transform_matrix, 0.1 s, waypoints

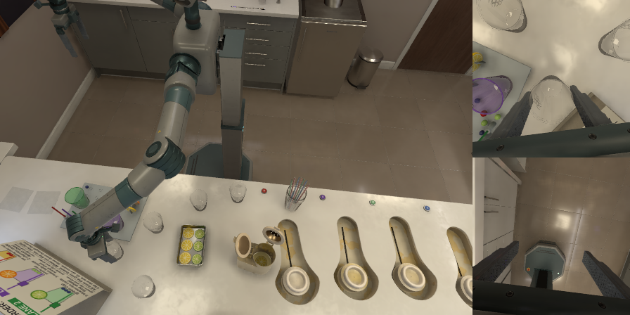R 621 2 396, 0 0 -100, 0 -100 0, 128. L 273 858 115, 0 0 -100, -47 88 0, 75. Base. Camera -222 1100 1202, 4 -55 -83, -100 -9 1
right matrix: 1.000 0.000 -0.002 0.621 0.000 -1.000 -0.002 0.002 -0.002 0.002 -1.000 0.396; gripper: 0.128
left matrix: -0.883 -0.470 0.002 0.273 -0.470 0.883 -0.001 0.858 -0.001 -0.002 -1.000 0.115; gripper: 0.075
base: 0.000 0.000 0.000

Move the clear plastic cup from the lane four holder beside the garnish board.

right matrix: 1.000 0.000 -0.001 0.621 0.000 -1.000 -0.001 0.001 -0.001 0.001 -1.000 0.396
left matrix: -0.883 -0.470 0.002 0.274 -0.470 0.883 -0.002 0.858 -0.001 -0.002 -1.000 0.084; gripper: 0.074
base: 0.000 0.000 0.001
